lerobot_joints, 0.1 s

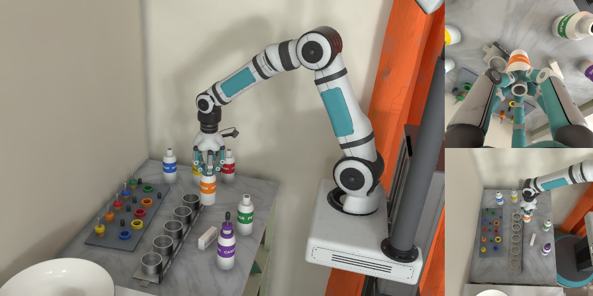R joints 15 21 109 -1 50 -92, 540 -131 199, 0 -1 -100, 21 98 -1, 19, tips 0 -17 147, 17 -6 147, 10 15 148, -10 14 147, -16 -5 146. Torso joints 757. Base. Camera 139 1166 995, 23 -85 -46, -96 -28 4
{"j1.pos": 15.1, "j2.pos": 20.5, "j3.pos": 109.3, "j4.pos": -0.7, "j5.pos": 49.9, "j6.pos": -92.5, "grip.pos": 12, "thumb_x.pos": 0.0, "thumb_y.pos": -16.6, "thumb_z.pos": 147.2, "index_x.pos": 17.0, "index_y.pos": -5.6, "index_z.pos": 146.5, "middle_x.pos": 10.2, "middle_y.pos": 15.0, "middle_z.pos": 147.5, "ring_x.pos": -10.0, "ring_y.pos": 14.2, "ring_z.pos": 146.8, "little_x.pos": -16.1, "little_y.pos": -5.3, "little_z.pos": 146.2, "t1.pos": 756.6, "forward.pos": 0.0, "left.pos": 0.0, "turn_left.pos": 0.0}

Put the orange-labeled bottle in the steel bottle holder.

{"j1.pos": 9.4, "j2.pos": 22.3, "j3.pos": 106.6, "j4.pos": -0.2, "j5.pos": 50.8, "j6.pos": -87.1, "grip.pos": 2, "thumb_x.pos": 0.0, "thumb_y.pos": -1.8, "thumb_z.pos": 139.2, "index_x.pos": -0.8, "index_y.pos": 0.4, "index_z.pos": 135.7, "middle_x.pos": -0.8, "middle_y.pos": -3.8, "middle_z.pos": 135.5, "ring_x.pos": 0.8, "ring_y.pos": -1.7, "ring_z.pos": 136.0, "little_x.pos": 0.7, "little_y.pos": -0.2, "little_z.pos": 136.4, "t1.pos": 756.6, "forward.pos": 0.1, "left.pos": 0.1, "turn_left.pos": 0.0}
